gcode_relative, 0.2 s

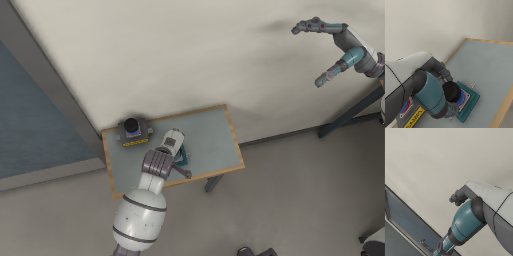R 569 -240 611, 16 99 -5, 96 -15 23, 119, tips 21 -14 152, 30 130 154, 6 130 155. L 635 102 84, -1 0 -100, -74 68 0, 56, tips 21 -20 153, 34 -96 155, 9 -96 155. Camera 341 266 1284, 27 -21 -94, -48 -88 6

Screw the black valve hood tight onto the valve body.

T1 G91 G1 X0.0 Y-0.1 Z0.0
T2 G91 G1 X-0.5 Y-0.9 Z-0.6 A-0.4 B-0.4 C20.5 S56.0
